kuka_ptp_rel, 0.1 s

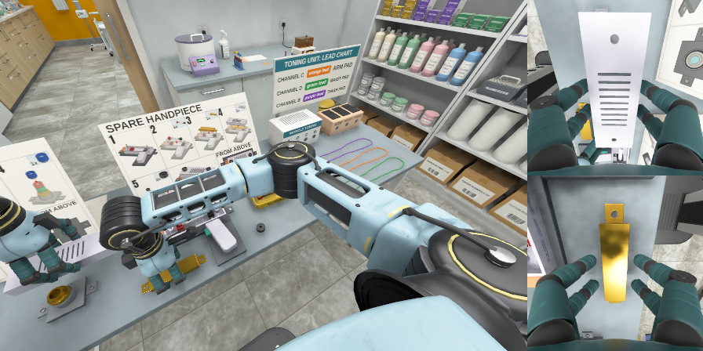R joints 78 4 -91 91 -102 89 87, 382 75 30, 0 0 -100, -100 -1 0, 44, tips 19 -30 131, 19 30 131, -19 30 131, -19 -30 131. L joints 78 55 -71 104 -95 100 48, 472 246 122, 0 0 -100, 100 0 0, 52, tips 18 33 131, 19 -35 131, -19 -35 131, -19 33 131. Torso joints 694. Base. Camera 124 -38 536, 61 -34 -72, -49 -87 0

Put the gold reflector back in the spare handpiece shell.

R: PTP_REL {A1 -0.32, A2 -0.09, A3 -0.32, A4 -0.16, A5 -0.32, A6 -0.34, A7 0.01}
R: GRIP(43.8)
L: GRIP(37.6)
